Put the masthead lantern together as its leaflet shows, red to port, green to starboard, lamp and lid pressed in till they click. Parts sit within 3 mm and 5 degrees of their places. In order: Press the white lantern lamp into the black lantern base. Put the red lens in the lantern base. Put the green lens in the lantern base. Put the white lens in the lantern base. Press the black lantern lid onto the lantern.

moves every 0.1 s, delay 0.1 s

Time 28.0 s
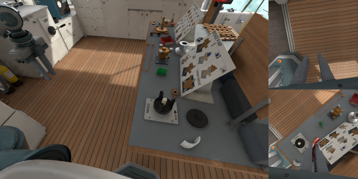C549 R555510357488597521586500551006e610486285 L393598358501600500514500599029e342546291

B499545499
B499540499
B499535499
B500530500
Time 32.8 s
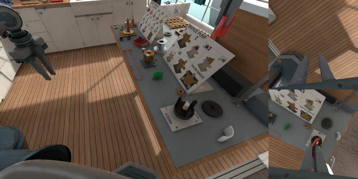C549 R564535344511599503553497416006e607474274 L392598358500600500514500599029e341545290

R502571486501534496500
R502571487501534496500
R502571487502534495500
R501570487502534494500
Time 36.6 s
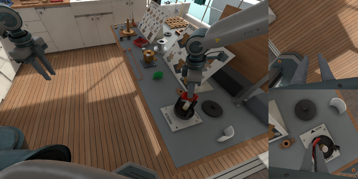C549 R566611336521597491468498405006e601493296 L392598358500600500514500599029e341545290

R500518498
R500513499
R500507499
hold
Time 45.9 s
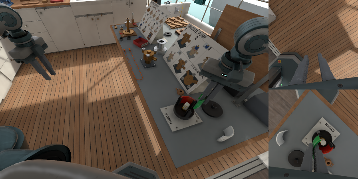C549 R570598319499600499423500564005e642522274 L392598358500600500514500599029e341546290

hold
R499499499
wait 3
R498499500
R497499500
hold
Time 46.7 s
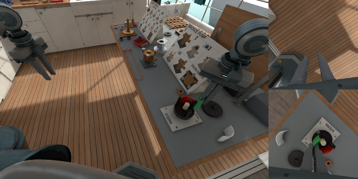C549 R570598319499600499423500564005e642522275 L392598358500600500514500599029e341545290

hold
hold
R500505500
R500511500501500499500
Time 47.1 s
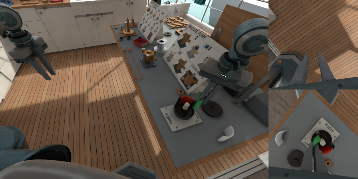C549 R569598320499600499423500564005e641522275 L392598358500600500514500599029e341545290

R500515501
R500515500
R500513500
R500511499
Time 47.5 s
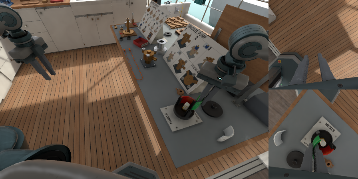C549 R569602320500600500423500564005e641524276 L392598358500600500514500599029e341545290

R500507499
hold
hold
hold
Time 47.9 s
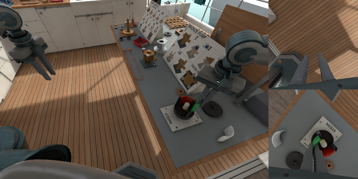C549 R570605320500600500423500564005e641526277 L392598358500600500514500599029e341545290

R499507499e499501502
R499515499
R499523499
R500527499
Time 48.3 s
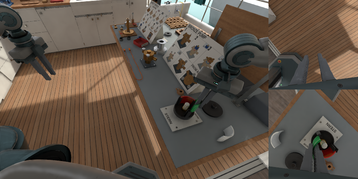C549 R570608320500600500423500564005e641527277 L392598358500600500514500599029e341545290

R500526499
R500524499
R500518499
R500513499
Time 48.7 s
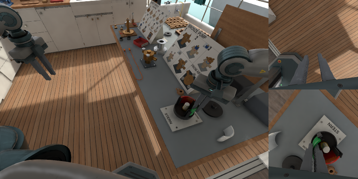C549 R570616320500600500423500564005e642532278 L392598358500600500514500599029e341545290

R499507499
hold
R499501499
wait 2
R499500499500500500523
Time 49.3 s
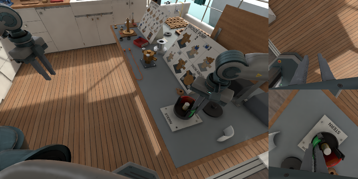C549 R570619320500600500423500564005e642534279 L392598358500600500514500599029e341546290

hold
hold
hold
hold
R500497499
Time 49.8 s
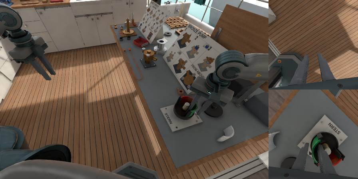C549 R570619320500600500423500564028e642534279 L392598358500600500514500599029e341545290

R500489499
R500480499
R499471499
R501467498e499480495
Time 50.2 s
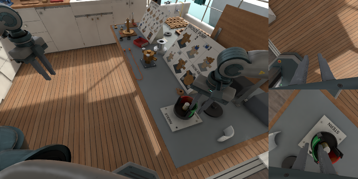C549 R570615320500600500423500564028e642533278 L392598358500600500514500599029e341545290

R506470494500501500500
R516478489500502500500
R530492479500505500500
R543502470500506500500
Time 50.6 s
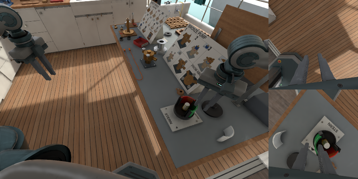C549 R573606318500600500424500565028e643527275 L392598358500600500514500599029e341545290

R554510462500508500500e534514439
R559513458500509500500e535517429
R560514458500509500500e530518427
R557515460500509499500
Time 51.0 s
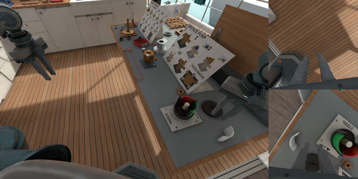C549 R590609307500600501430499572028e654530256 L392598358501600500514500599029e341545290

R548518466499507499500
R537521473499506499500
R523522482
R512519491
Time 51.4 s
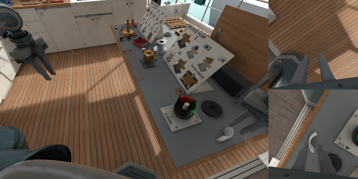C549 R605616296500600500436500577028e661538235 L392598358500600500514500599029e341546291

R504513496
hold
hold
hold
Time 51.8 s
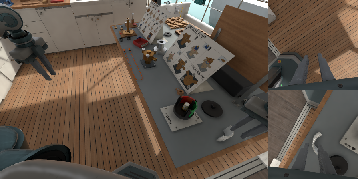C549 R607620295500600500437500578028e662541231 L392598358500600500514500599029e341546291

hold
R498509500
R498520500501499500500
R498528500
R499530500
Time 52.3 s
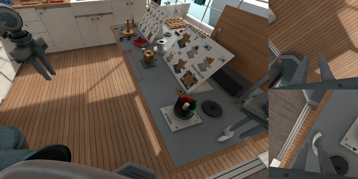C549 R607623295500600500437500577028e662542231 L392598358500600500514500599029e341546291

R499526499500500500500e499509507
R499522499e499506507
R499514499
hold
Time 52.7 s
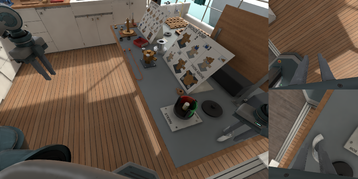C549 R607631295500600500436500577028e662544233 L392598358500600500514500599029e341546291

hold
hold
hold
R499499500500500500471
hold
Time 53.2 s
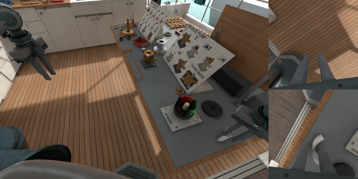C549 R607634295500600500436500577028e662545233 L392598358500600500514500599029e341546291

hold
R499499499
hold
hold
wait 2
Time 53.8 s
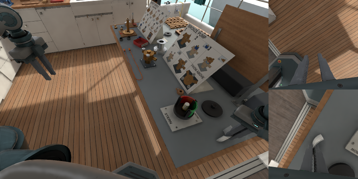C549 R607633295500600500436500577005e662545233 L392598358500600500514500599029e341546291

R499487500
R499474500
R498456500500501500500
R496444500500503500500
R488440504500511500500e496473508
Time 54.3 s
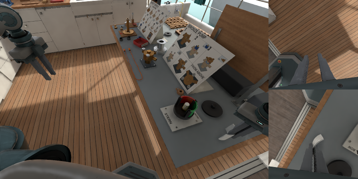C549 R607627295500600501437500577005e662543232 L392598358500600500514500599029e341546291

R479443509500521500500
R468453515499531500500
R461462519499538500500
R457471521499541500500
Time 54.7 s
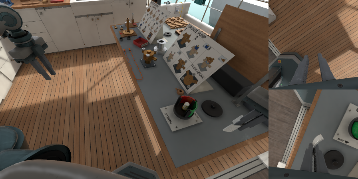C549 R602609298500600501453499588005e660534236 L392598358500600500514500599029e341546291

R456475521500543500500e480472550
R456478521500544500500e477472549
R456478521501545500500e475471546
R455479521501545501500e472473545
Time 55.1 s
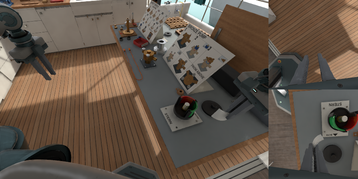C549 R588600305501600500498500600005e654525252 L392598358500600500514500599029e341546290

R455479522501545501500e470473543
R455479522500545501500e468473541
R456479522500545500500
R456479521500545500500
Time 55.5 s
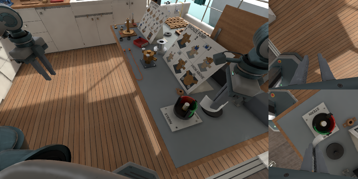C549 R574593312500600500547500588005e644516267 L392598358500600500514500599029e341546290

R456480521501544500500
R459487520501542500500
R463497518501538500500e466483529
R472513514500529500500e474494526
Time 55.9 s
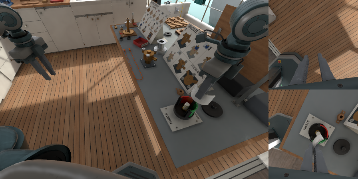C549 R560587319501600500584500555005e633507278 L392598358500600500514500599029e341546290

R480526509500520500500
R489530504501511501500
R495527501
R498517500501502500500
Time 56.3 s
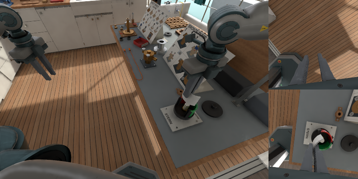C549 R552593323501600499595500530005e625506286 L392598358500600500514500599029e341545290

hold
hold
R500500499500500500500
hold
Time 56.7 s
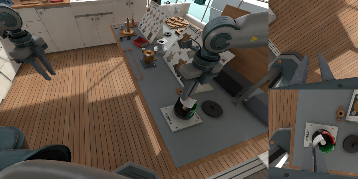C549 R552598324501600500596499528005e625508288 L392598358500600500514500599029e341545290

hold
hold
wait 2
R501499498
hold
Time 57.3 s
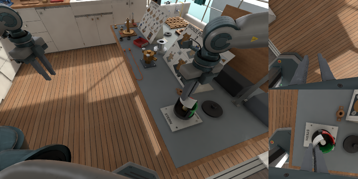C549 R552598324500600500596500528005e625508287 L392598358500600500514500599029e341545290

hold
hold
hold
R499505500
R499511501
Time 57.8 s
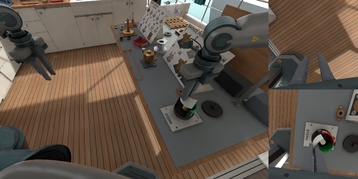C549 R552598323500600500596500528005e625508287 L392598358500600500514500599029e341545290

R500515501
R500516500
R500514500
R500511499
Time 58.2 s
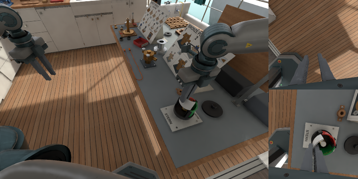C549 R552603324500600500596500528005e625511289 L392598358500600500514500599029e341545290

R500507499
hold
hold
hold
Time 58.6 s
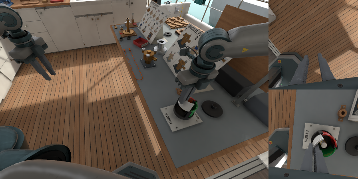C549 R552605324500600500596500528005e625513290 L392598358500600500514500599029e341545290

R499508499
R499516499e499509505
R500524499e499513507
R500526499
R500525499
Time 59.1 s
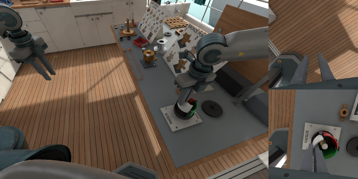C549 R552609324500600500596500528005e625515291 L392598358500600500514500599029e341545290

R500523499500500500500
R500518499
R499514499
hold
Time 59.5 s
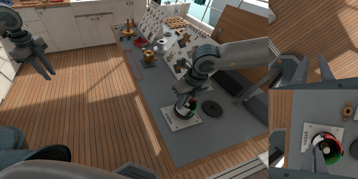C549 R552617324500600499596500528005e625520293 L392598358500600500514500599029e341545290

hold
hold
hold
R500501499499500500523
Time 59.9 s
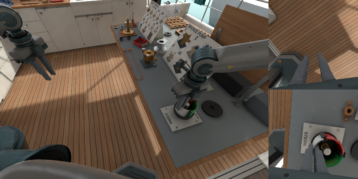C549 R552619324501600500596500528005e625521294 L392598358500600500514500599029e341545290

R500500499
hold
hold
hold
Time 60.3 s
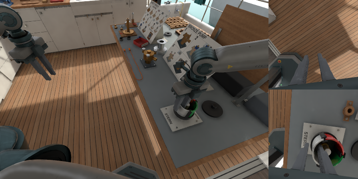C549 R552619324501600499596500528028e625521294 L392598358500600500514500599029e341545290

R500497499
R500489499
R500479499
R500468499
R501462499e502478489
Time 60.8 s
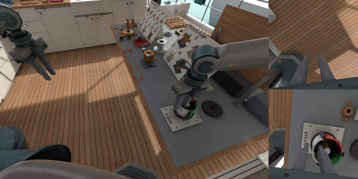C549 R552616324500600499596500528028e625519293 L392598358500600500514500599029e341545290

R507463500500499500500e507479485
R517470503500498500500
R535484507500496500500
R552497510500494500500
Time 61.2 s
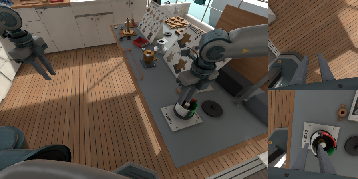C549 R554605325500600499596500529028e627513288 L392598358501600500514500599029e341545290

R567508513500492501500
R575513514501491500500e539524463
R578516516501491500500e534521464
R578516515501491499500
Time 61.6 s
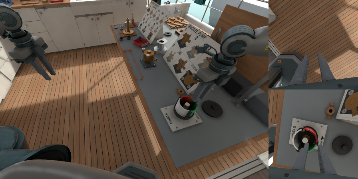C549 R573605329499600499593501536028e638518278 L392598358501600500514500599029e341545290

R576518515500491499500
R571520514500492499500
R557526512500493500500
R541531508501495500500
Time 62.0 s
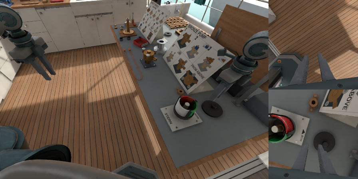C549 R598611334499600499589501546028e647524267 L392598358500600500514500599029e341545290

R523531505
R511526502
R504515501
hold
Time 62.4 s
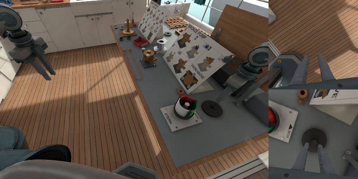C549 R609621336499600500587501549028e650531265 L392598358500600500514500599029e341545290

hold
R499500499
hold
hold
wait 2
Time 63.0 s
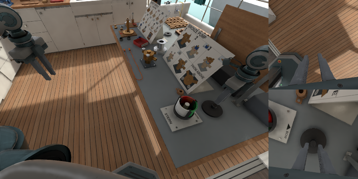C549 R609623337499600500587501549028e650532265 L392598358500600500514500599029e341545290

R498499499
hold
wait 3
R500509499500500499517e497501506
R500519499
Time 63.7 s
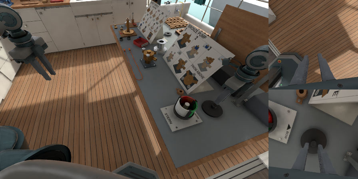C549 R609623336499600500587501549028e650532265 L392598358500600500514500599029e341545290

R501528499
R500531500
R500528499
R500521499
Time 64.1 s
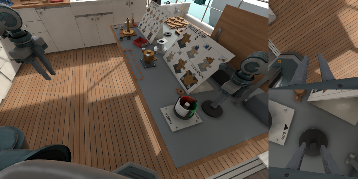C549 R609631336500600500587500549045e649535267 L392598358500600500514500599029e341545290

R499512499
hold
R499502500
hold
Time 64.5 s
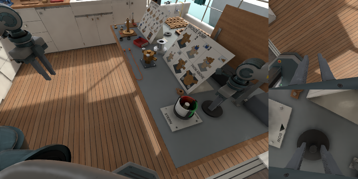C549 R609636336500600500587500549045e649538268 L392598358500600500514500599029e341545290

hold
hold
R499499499500500500460
R499499499500500500460
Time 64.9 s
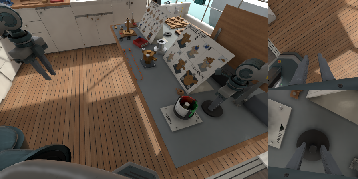C549 R609637337500600500587500549045e649538268 L392598358500600500514500599029e341545290

R499499499500500500462
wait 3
R500487499
R500474499
R499454499
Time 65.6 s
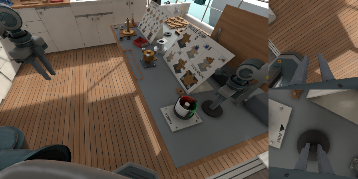C549 R609636336500600500587500549022e649538268 L392598358500600500514500599029e341545290

R497441498e499471493
R488432497e496465495
R476431495
R458441491
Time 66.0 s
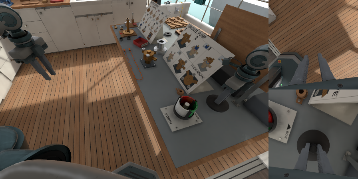C549 R608620336500600501587500549022e649530264 L392598358500600500514500599029e341545290

R442453487
R431466485e477473525
R425475484
R426481483
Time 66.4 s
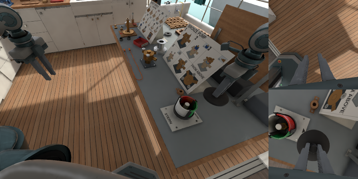C549 R593603333501600500587499549022e645520268 L392598358500600500514500599029e341546290

R430487484
R441494486
R452502489
R469510492e483499520
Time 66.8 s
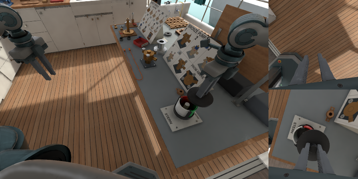C549 R570598329501600500587499549022e636513278 L392598358500600500514500599029e341545290

R483515495
R493512498
hold
hold
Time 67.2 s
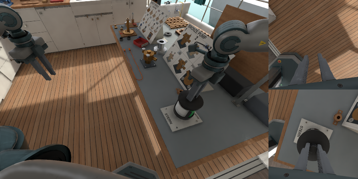C549 R562602327500600500587500549022e632513283 L392598358500600500514500599029e341545290

hold
hold
R500505499
R500511498
R500515498
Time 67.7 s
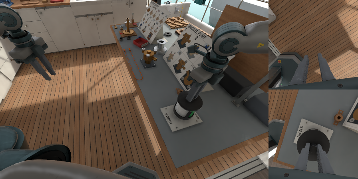C549 R562603327500600500587500549022e631513283 L392598358500600500514500599029e341545290

R500514499
R500512499
R500511499
R499510499
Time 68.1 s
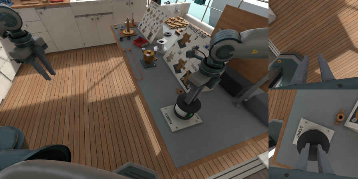C549 R562607327500600500587500549022e632516285 L392598358500600500514500599029e341545290

R499509499
hold
R499509499
hold
